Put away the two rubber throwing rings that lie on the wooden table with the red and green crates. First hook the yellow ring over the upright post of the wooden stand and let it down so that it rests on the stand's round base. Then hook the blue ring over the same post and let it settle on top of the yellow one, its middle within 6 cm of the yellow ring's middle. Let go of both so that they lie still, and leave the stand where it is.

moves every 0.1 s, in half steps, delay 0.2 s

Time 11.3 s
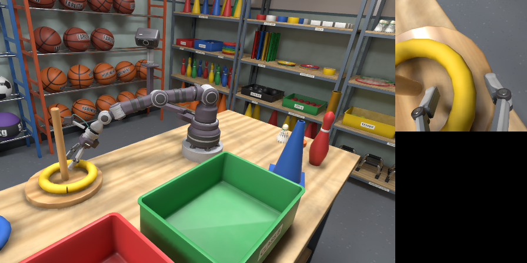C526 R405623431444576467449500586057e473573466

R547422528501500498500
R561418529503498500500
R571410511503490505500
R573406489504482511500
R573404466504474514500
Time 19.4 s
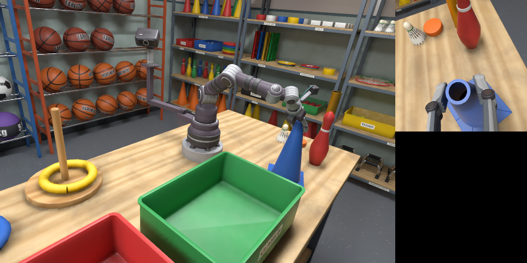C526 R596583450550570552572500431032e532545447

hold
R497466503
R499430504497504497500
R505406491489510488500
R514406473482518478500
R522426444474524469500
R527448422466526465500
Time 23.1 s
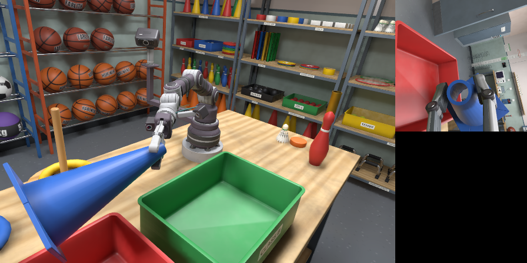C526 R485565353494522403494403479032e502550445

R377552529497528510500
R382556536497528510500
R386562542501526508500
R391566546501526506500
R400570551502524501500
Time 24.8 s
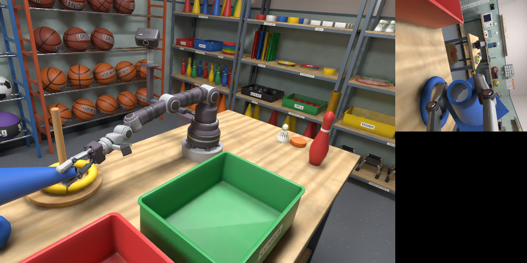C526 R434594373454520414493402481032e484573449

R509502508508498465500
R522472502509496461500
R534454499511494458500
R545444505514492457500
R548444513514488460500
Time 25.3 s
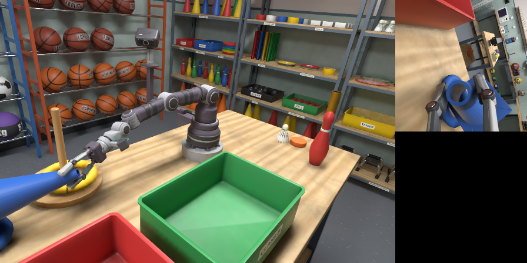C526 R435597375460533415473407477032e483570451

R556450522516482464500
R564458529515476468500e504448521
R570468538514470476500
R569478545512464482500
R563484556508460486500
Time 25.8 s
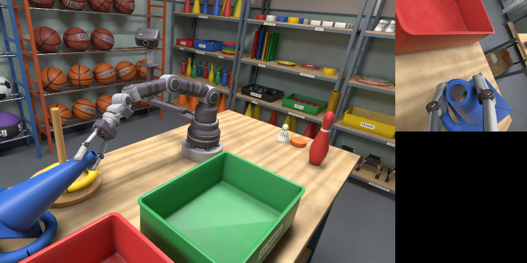C526 R448584379485553417449424461031e484554455

R557490564508460491500
R550492571506462492500
R545494575505464494500
R537496579504466495500
R533496580504468495500
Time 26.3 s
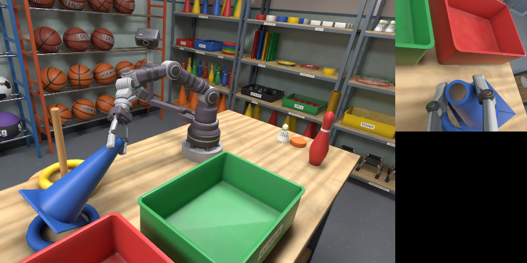C526 R461581392513559421456432442031e483546464

R527496581505472497500
R526496583505476497500
R524494581507480495500
R526492583508484493500
R528490574512488492500
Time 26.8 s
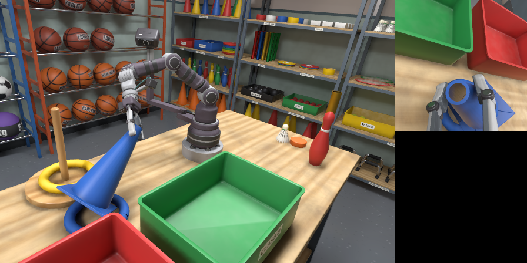C526 R467580409531562427466436431031e483542471

R529490562516494490500e511480534
R520494539513496493500
R511496519
hold
hold
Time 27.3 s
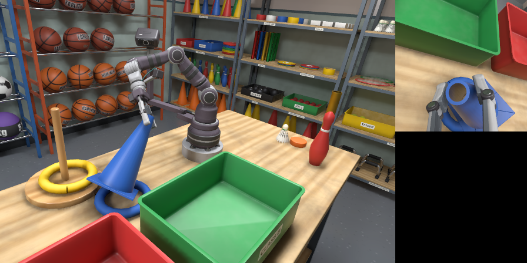C526 R473579424540566436468445423031e485538479

hold
R484488487497510497500
R470474476494518498500
R474450471494522501500
R490428477499522504500
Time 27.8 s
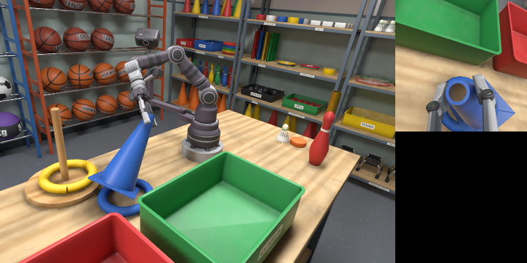C526 R472577423539566436466445424031e485538479

R512408479504524508500
R530400475507526508500
R547400461509528505500
R560408448510528500500
R579420440508524493500
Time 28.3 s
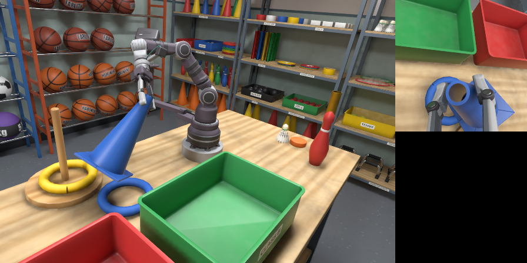C526 R473560418524569431454445430031e490534479

R595434440504516488500
R608448446503504484500
R616460455504494483500
R624470464505484481500
R628476472505478481500
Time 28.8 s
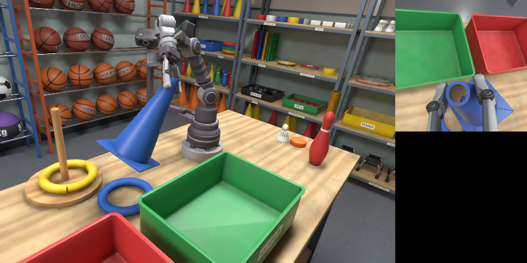C526 R493544405520572433442454433031e498530474

R630484482505472481500
R631488490504468483500
R632494501505464484500
R633498510507460485500
R631502519508456486500
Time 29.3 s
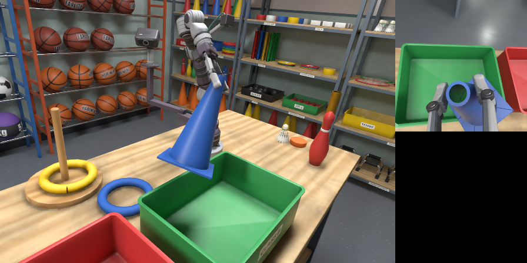C526 R522540400541570442450465421031e502530467

R630504527508454486500
R626508538507452488500
R624512546509452489500
R621516554509450492500
R618520561511448493500
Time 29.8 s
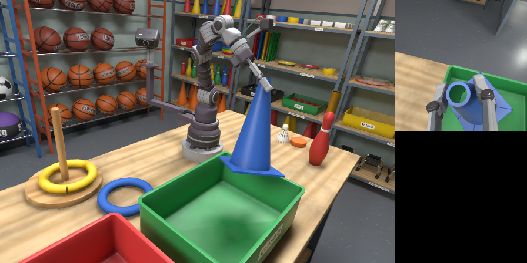C526 R551540406565568465476475406031e507532461

R611524569509446495500
R606530575509446495500
R597540581511444499500
R589550584513444500500
R578564586513444506500
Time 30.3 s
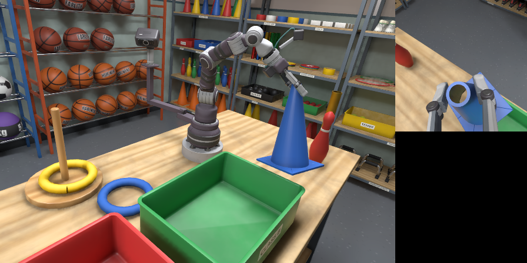C526 R576545421575566498513483402031e515534455

R566578584514444508500
R554590582512446510500
R543596581512448510500
R531594573511454512500
R519588562510460510500
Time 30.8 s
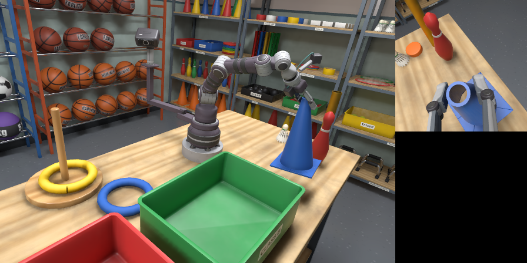C526 R592561439564568536553495415031e524540450

R510574542507472508500
R506562525503482505500
R501550508
R500542500500500500500
R498526496500502500500
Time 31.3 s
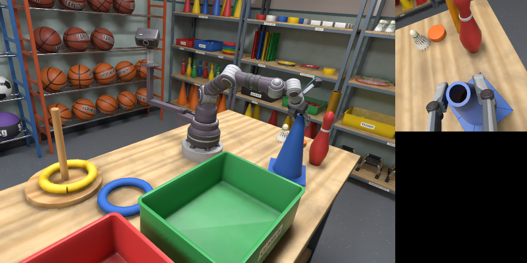C526 R596579450549569554572503430031e532546447

R500512497
hold
hold
hold
R500502500502500501526
hold
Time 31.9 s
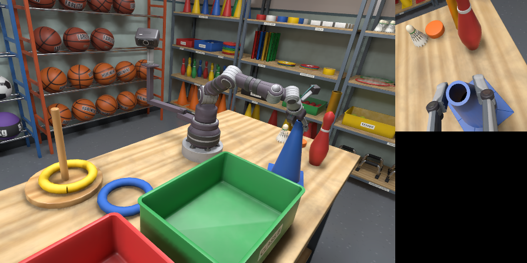C526 R596583450549569553571503430031e532546447

hold
hold
hold
hold
hold
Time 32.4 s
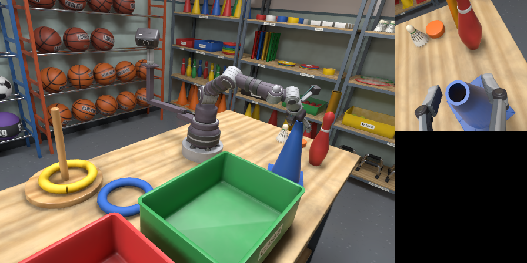C526 R596583450549569554571504430057e532546447

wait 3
R497486497
R497464495498498499500
R490440487
R482426481500502500500
R473428460504516501500
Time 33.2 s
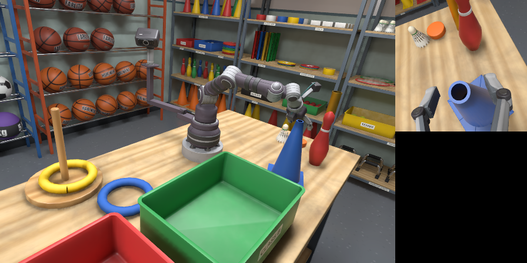C526 R596579449549569553572503430057e532546447

R461442433509536505500e476502491
R454464407512556507500e464502487
R448486392515568507500
R445504386515574507500
R441518385513574506500
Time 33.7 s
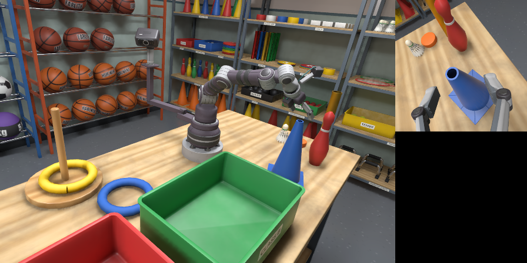C526 R588566436559568544553509416057e528546445

R435526386512574504500
R428530391510572503500
R421534398507570503500
R414536405506568505500
R407538412505566504500
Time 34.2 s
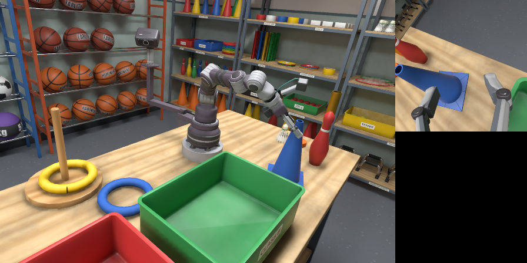C526 R572571409574567510496520402057e514545445

R402538418505566504500
R394538425502564504500
R389538434502562504500
R384536443501560506500
R381536450501560506500
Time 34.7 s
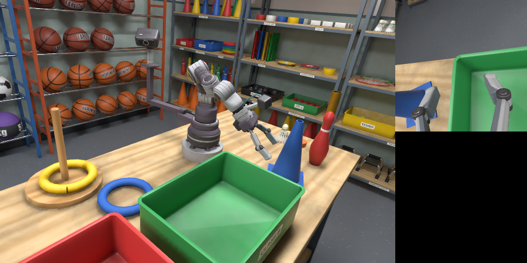C526 R550579392569569477449522417057e505544448

R378536461501558506500
R376536469501556506500
R373534480499556507500
R372534487499554507500e482490522
R372534497500554510500
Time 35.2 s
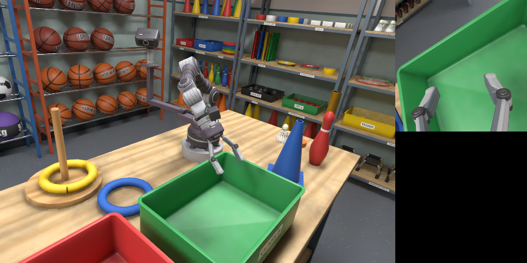C526 R526586383552571453420521443057e499543452

R373532505500552510500
R372532515500552510500
R373532524501552508500
R377532532501550508500
R379530539500550510500
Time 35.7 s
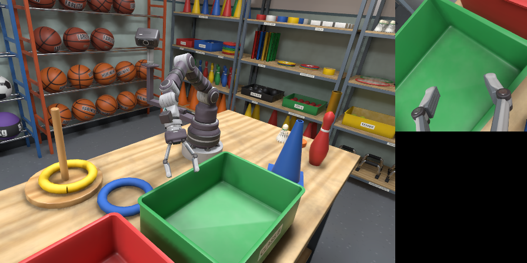C526 R497593384524573436403515480057e494541457

R383532547500550510500
R385532554501550511500
R389536562502548510500
R394538568502548510500
R401544572502546510500
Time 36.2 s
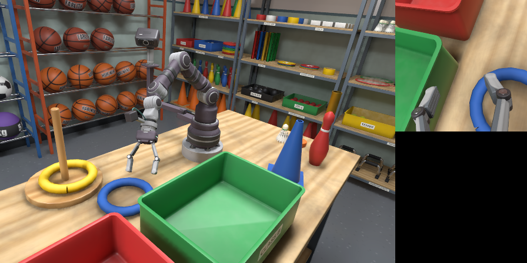C526 R468601395491574433403507522057e490540463

R410552574502546510500
R425558568504542508500
R444562557503536505500
R463550540503524503500
R482528519502512501500
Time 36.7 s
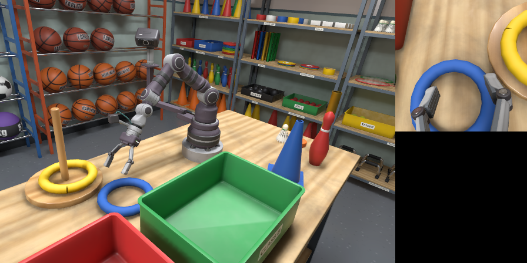C526 R450611409467574441414502551057e486542465

R494510508
hold
hold
hold
R502520501503504500500
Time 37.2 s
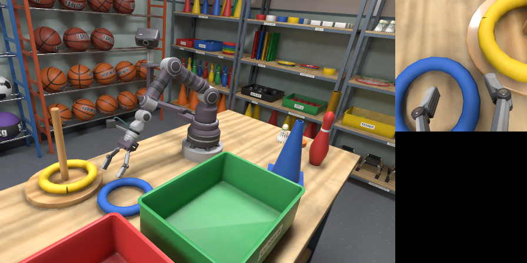C526 R447617413462574445418500557057e483545465

R503540503503506500500
R505556504501508498500
R503556505501508498500
R503550505501506498500
R502540504501504498500
R502526504
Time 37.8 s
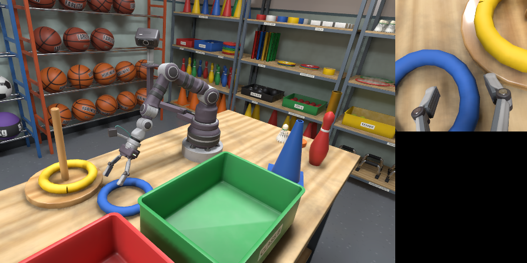C526 R447625414460575447421500561057e481551462

R502512501
hold
hold
hold
R500500500500500500460
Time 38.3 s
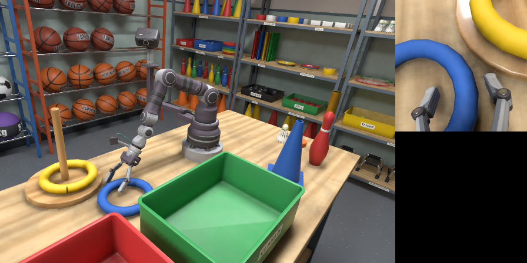C526 R448630414459575448422500562057e480554461

R500500500500500500460
R500500500500500500460
hold
R500500500500500500460
R500500500500500500460
R500500500500500500464
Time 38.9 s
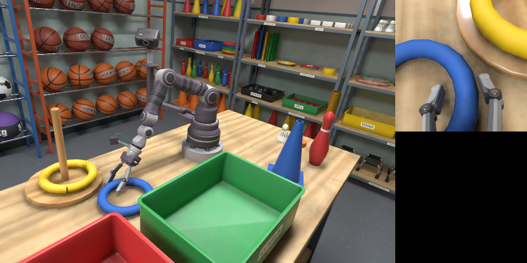C526 R448630414459575448422500562035e480554461

hold
hold
hold
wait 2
R497466497504496498500
R495434493505492497500
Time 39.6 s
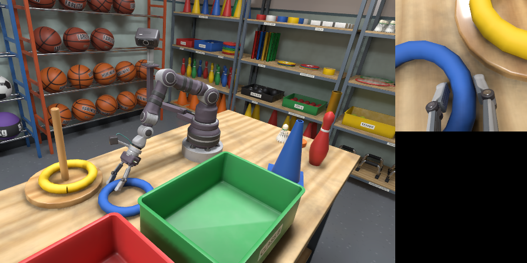C526 R448630414459575448422500562032e480554461

R495406481503488497500
R496396466500486500500
R499392450496486502500
R499390440496488502500
R495386442
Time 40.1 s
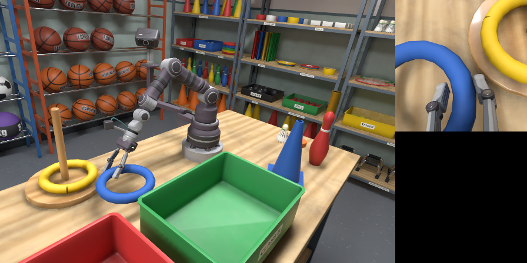C526 R447611409464577447417499555032e485544464

R486382453
R472384475499504502500
R457388499499512502500
R440398526500520500500
R428408548498526499500
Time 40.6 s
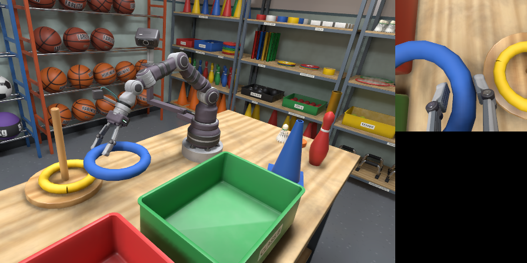C526 R443586401464576446416499555032e489540463

R423420561496530502500
R421428570492532507500
R418434573488534511500
R414440575486534514500
R410454574485534516500
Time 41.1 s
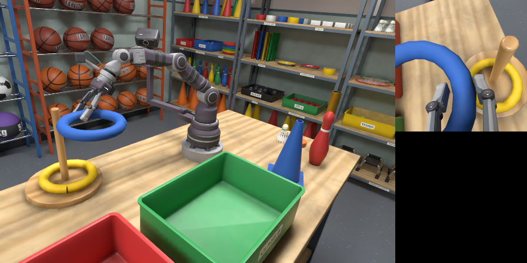C526 R426568414451573452430500572032e487542465

R408468572485534519500
R417484564488530518500
R433494554492524517500
R458498533494514511500
hold
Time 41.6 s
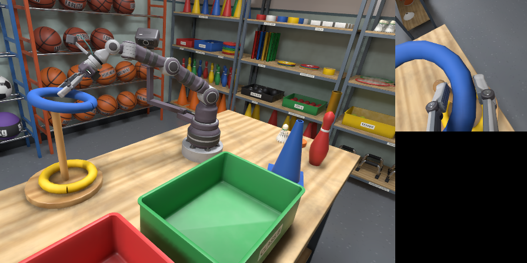C526 R409561428433562459448500586032e482546467

R495498503499502502500
hold
hold
R498532499502498494500
R497566497506498487500
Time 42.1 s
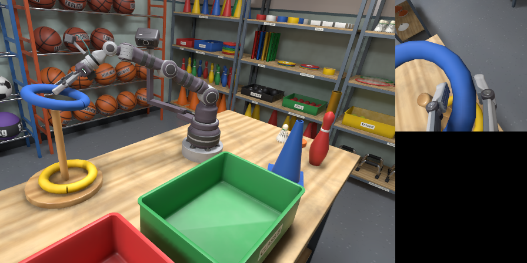C526 R405561431429559462452500588032e480548467

R497598497509496482500
R498610499511496480500
R498616499511496480500
R498618499509498482500
R498618499507498485500
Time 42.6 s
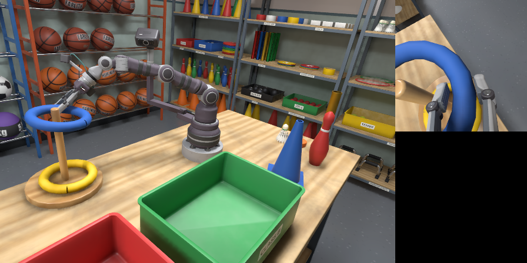C526 R404578431436568464450500587032e478552467

R500618500504498488500
R500608500
R502596501501500496500
R502576501
R502560501500502500500
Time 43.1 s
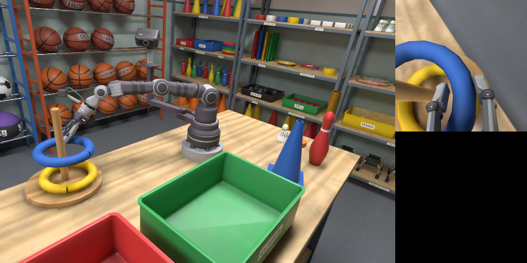C526 R404606431443575467449500586032e474566466

R500546500
R503538500500502500500
R503524500498502499500
hold
hold
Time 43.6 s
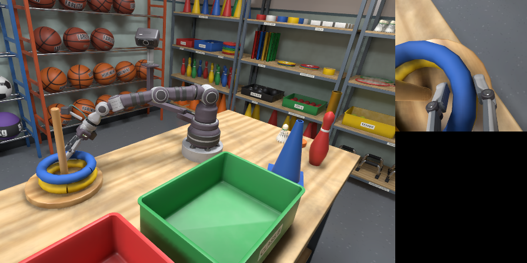C526 R404617431443576468450500587032e474571465

hold
R500500500500500500525
hold
hold
hold
hold
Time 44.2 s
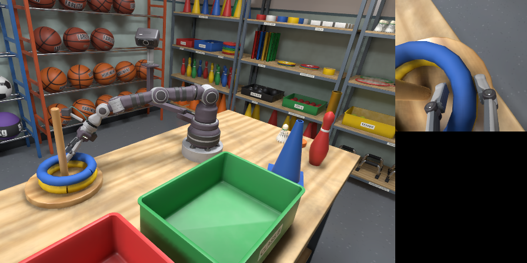C526 R404617431443576468451500587037e474572465

hold
hold
hold
R500496500
R502476501
R506454505
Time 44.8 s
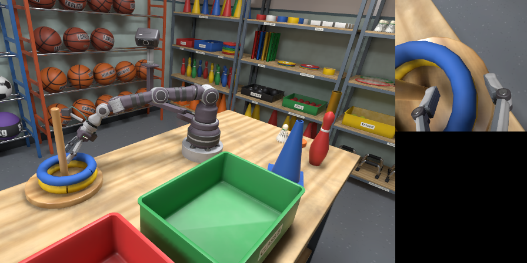C526 R404618431443576468451500587057e473572465

R515436510
R526432516
R538430523e517410542
R549432529501500498500
R559430532504498498500
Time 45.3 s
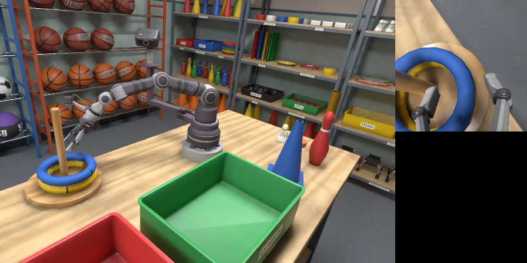C526 R408605433443575468451500587057e475555471

R565430534504496498500
R560436533504494501500
R553448530504494501500
R533470519
R517486508
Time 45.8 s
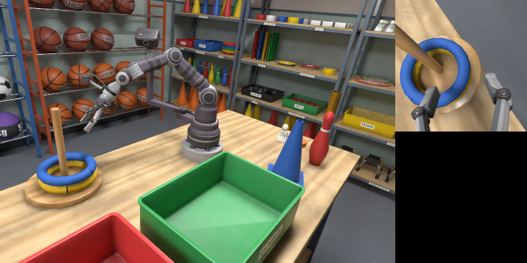C526 R421590441443576468448498586057e485538480

hold
hold
hold
hold
hold
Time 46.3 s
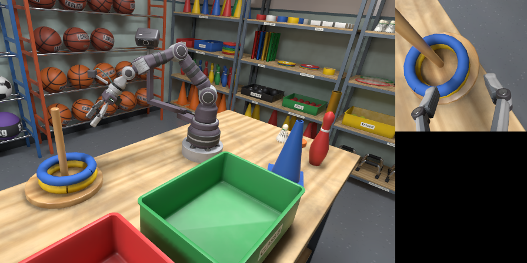C526 R423588442444576468448497585057e487536481

hold
hold
hold
hold
hold
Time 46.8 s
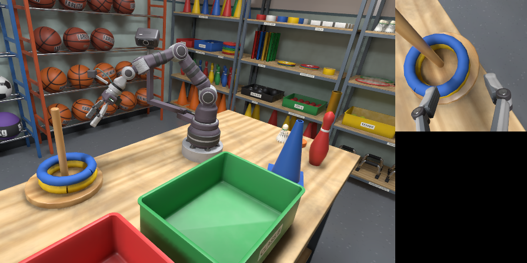C526 R423588442444577468448497585057e487536481

done
